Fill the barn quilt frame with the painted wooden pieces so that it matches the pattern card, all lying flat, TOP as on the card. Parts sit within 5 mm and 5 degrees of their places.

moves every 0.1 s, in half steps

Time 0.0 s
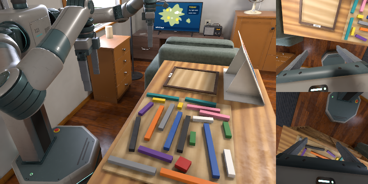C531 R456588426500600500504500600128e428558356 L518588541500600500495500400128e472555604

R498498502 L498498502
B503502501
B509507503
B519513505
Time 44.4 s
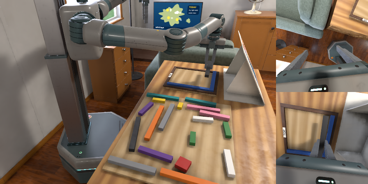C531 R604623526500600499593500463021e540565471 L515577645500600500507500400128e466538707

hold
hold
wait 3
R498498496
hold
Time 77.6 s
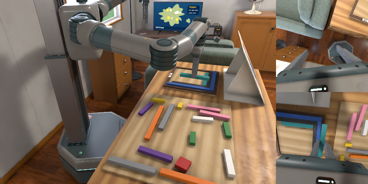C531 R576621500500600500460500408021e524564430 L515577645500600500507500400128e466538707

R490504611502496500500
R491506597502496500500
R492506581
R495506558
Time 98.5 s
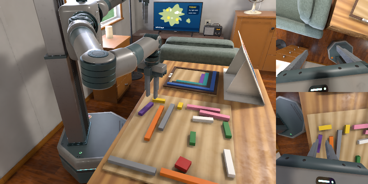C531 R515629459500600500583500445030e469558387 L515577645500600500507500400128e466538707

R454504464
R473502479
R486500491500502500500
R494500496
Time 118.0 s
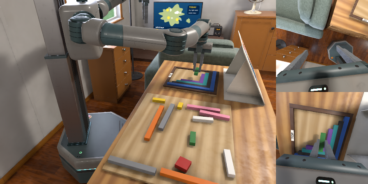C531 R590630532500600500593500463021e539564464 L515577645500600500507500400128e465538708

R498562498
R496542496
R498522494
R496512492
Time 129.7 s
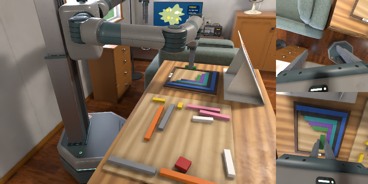C531 R579623530500600500462500407021e537557455 L515577645500600500507500400128e465537708

hold
hold
hold
R500500496
R500500494
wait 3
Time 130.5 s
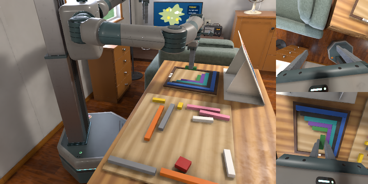C531 R579623529500600500462500407021e537557455 L515577645500600500507500400128e465537708

R500534498
R502570498500498502500
R500592496
R500584498
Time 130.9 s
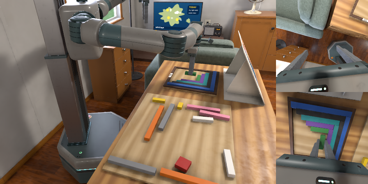C531 R580634529499600500463500407021e537562456 L515577645500600500507500400128e465537708

R500562498
R500540498
R502522496
R504510496
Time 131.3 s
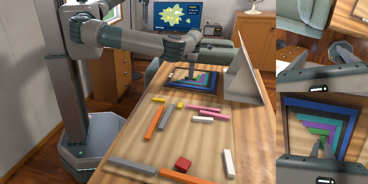C531 R580642529499600500463500407021e536567456 L515577645500600500507500400128e465537708

R504504496
R504500496
hold
hold
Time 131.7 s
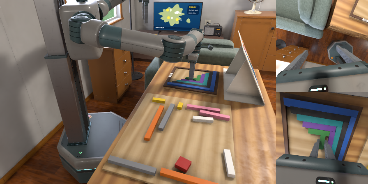C531 R581642528499600500463500407021e536568456 L515577645500600500507500400128e465537708

hold
R500500498500500500505
hold
hold
hold
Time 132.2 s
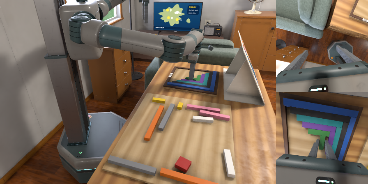C531 R581642528499600500463500407026e536568456 L515577645500600500507500400128e465537708

R498496498496502500500
R498492500484502505500
R498488500470502510500
R498488500463502514500
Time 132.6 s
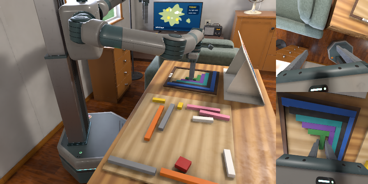C531 R581642528498600495463495407026e538566462 L515577645500600500507500400128e465537708

R496490496461500514500
R493494486472500509500
R489494477
R489496475
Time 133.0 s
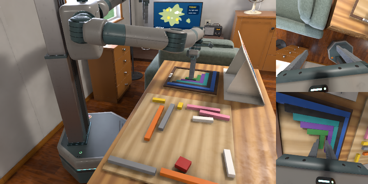C531 R580640527490596475463473411026e541564473 L515577645500600500507500400128e465537708

R491498478
hold
hold
R500498502
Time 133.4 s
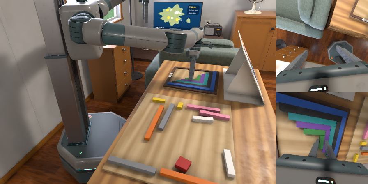C531 R579640525491596475463473411026e540564470 L515577645500600500507500400128e465537708

R500494504
R500478504506496500500
R498458496510492499500
R490448462514484499500
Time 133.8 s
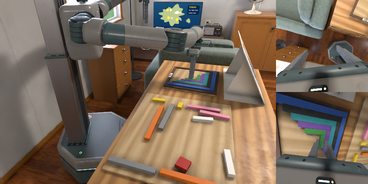C531 R580639525491597476464474410026e540562469 L515577645500600500507500400128e465537708

R478448425516478499526
R470458391516474499500
R466468378516472499500
R463480372516472499500
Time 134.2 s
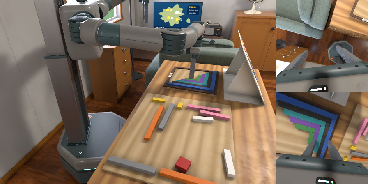C531 R576630510495599485479484404052e534559448 L515577645500600500507500400128e465537708

R463486372516470499500
R461494372516470499500
R461496372514470497500
R463498372514472497500
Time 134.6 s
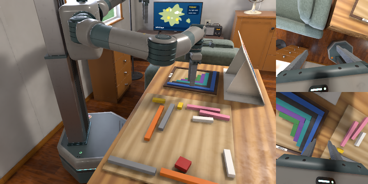C531 R571628491498600493494493400052e520559424 L515577645500600500507500400128e465537708

R463498370514472497500
R463498370510470497500
R461500370504470498500
R461500370500470500500e408490429
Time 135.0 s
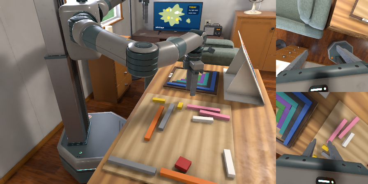C531 R565628468501600500512500401052e502559406 L515577645500600500507500400128e465537708

R461498368500472500500e415488440
R461498368500472502500e413488444
R461498368500470502500
R461498368500470500500
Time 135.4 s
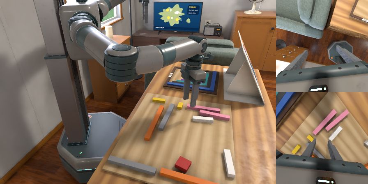C531 R558628442500600500531500405052e486557395 L515577645500600500507500400128e465537708

R461498368498470500500
R461498368498470500500
R461498368498470500500
R461498368500470500500
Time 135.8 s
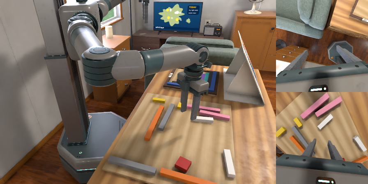C531 R552628419500600500548500412052e472556388 L515577645500600500507500400128e465537708

R461498370500472500500
R461498370500472500500
R461500370498470500500
R461502372498470500500
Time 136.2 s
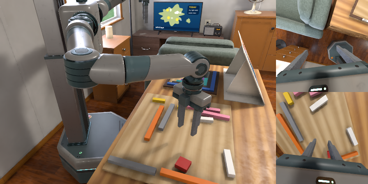C531 R545629396500600501563501422052e461555385 L515577645500600500507500400128e465537707

R464504380498470500500
R468506393498470500500
R473504411498472498500
R481504435498476498500
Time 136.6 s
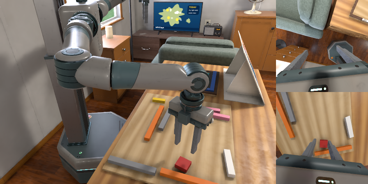C531 R541630378500600501574501433052e455555384 L515577645500600500507500400128e465537707

R486502457498484500500
R491500478498490500500
hold
hold
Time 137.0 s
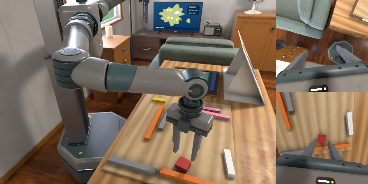C531 R538631370500600500581500441052e454555383 L515577645500600500507500400128e465537707

hold
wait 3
R500496504
hold
hold
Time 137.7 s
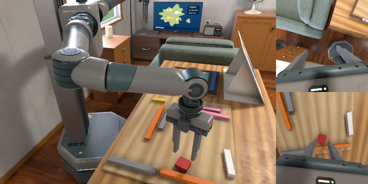C531 R539630371500600500581500441052e454555383 L515577645500600500507500400128e465537707

hold
R498522502
R496546502
R496556502500498502500
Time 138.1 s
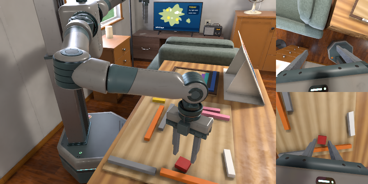C531 R538635371500600500581500441052e455555384 L515577645500600500507500400128e465537707

R496548500
R498534500500500500500
R498526500
hold
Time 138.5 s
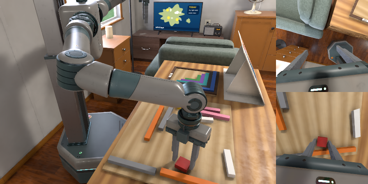C531 R538642371500600500581500441052e456556384 L515577645500600500507500400128e465537707

hold
R498500502
R498498502500500500488
hold
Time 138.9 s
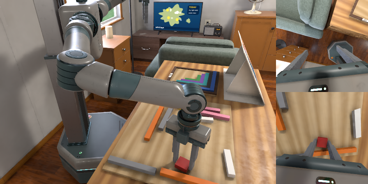C531 R538643371500600500581500441043e456557384 L515577645500600500507500400128e465537707

hold
hold
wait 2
R498460500
R500426506
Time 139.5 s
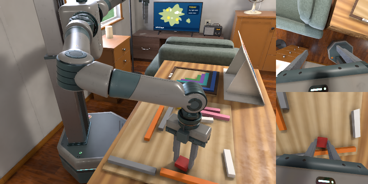C531 R538641371500600500581501441043e456556384 L515577645500600500507500400128e465537707

R505402526500498498500
R513404551500496500500
R520424583500496500500
R527444605500494502500
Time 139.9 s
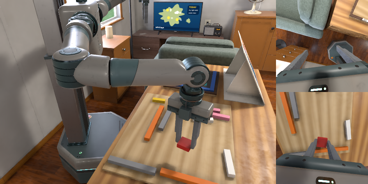C531 R540626378500600500582500443043e455554384 L515577645500600500507500400128e465537707

R532466621500494500500e538494508 Le502500498
R535476628
R535486632502496500500
R533494632502494500500
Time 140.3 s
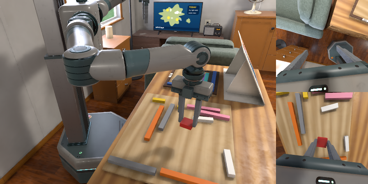C531 R547621402500600500584499445043e462554385 L515577645500600500507500400128e466537707

R533498632502494500500
R535498634500494500500
R535498634500494500500
R535498634
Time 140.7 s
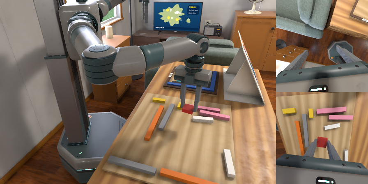C531 R553621426500600499586499448043e474555389 L515577645500600500507500400128e465537707

R533498632502496500500e586500538
R533498632502494500500
R535496632502494500500
R535498634502494500500
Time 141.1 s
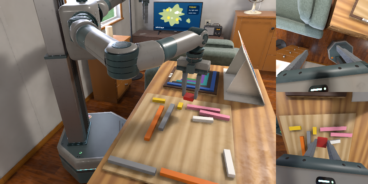C531 R558621446500600500587500451043e489555396 L515577645500600500507500400128e465537707

R535498634502494500500
R533498632
R533498632500494498500e592500575 Le502502500
R535498632e590496579
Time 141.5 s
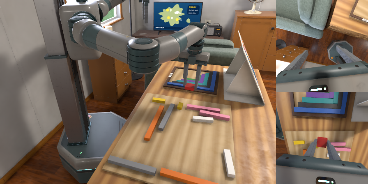C531 R565621472500600500589500454043e505556408 L515577645500600500507500400128e465537707

R535498632500494498500
R535498632
R535498632502494500500
R535498632502494500500
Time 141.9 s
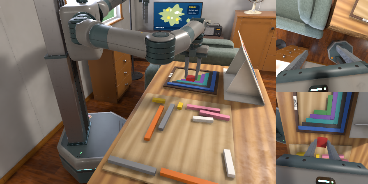C531 R571621495500600500590500456043e520556424 L515577645500600500507500400128e466538707

R533500632
R533500630500494498500
R533502626500494498500
R532504621500494498500
